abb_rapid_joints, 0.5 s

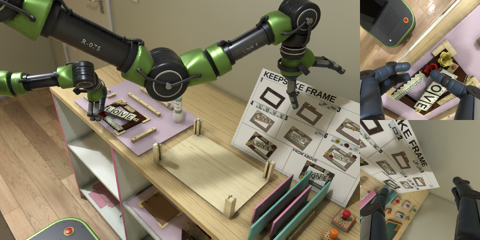R joints 30 48 68 0 -111 0, 721 -590 327, 61 -35 -71, 61 -36 71, 126, tips 0 -75 146, 12 74 147, -12 74 147. L joints -36 -10 106 -39 -86 -105, 393 79 37, 0 1 -100, 77 63 1, 35, tips 0 26 129, 12 -26 131, -12 -25 131. Torso joints 716. Base. Camera -78 -876 769, 56 58 -60, 73 -69 1
T_ROB_R: MoveAbsJ [29.9,48.5,68.0,0.0,-111.5,0.2], vmax, fine, tool0;
T_ROB_R: g_MoveTo 126.1;
T_ROB_R: Set_thumb [0.0,-74.9,145.6];
T_ROB_R: Set_index [11.5,73.7,146.7];
T_ROB_R: Set_middle [-11.5,73.7,146.7];
T_ROB_L: MoveAbsJ [-36.4,-10.0,106.0,-39.3,-85.5,-104.8], vmax, fine, tool0;
T_ROB_L: g_MoveTo 34.7;
T_ROB_L: Set_thumb [0.0,26.5,129.1];
T_ROB_L: Set_index [11.5,-25.5,131.1];
T_ROB_L: Set_middle [-11.5,-25.2,130.7];
Set_torso [716.3];
Set_base [0.0,0.0,0.0];

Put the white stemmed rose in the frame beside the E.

T_ROB_R: Set_index [11.5,73.6,146.8];
T_ROB_R: Set_middle [-11.5,73.6,146.8];
T_ROB_L: MoveAbsJ [-33.7,2.9,95.4,-37.9,-84.4,-110.3], vmax, fine, tool0;
T_ROB_L: g_MoveTo 40.5;
T_ROB_L: Set_thumb [0.0,30.0,129.9];
T_ROB_L: Set_index [11.5,-27.9,131.0];
T_ROB_L: Set_middle [-11.5,-27.6,130.6];
Set_base [-0.1,0.1,0.0];
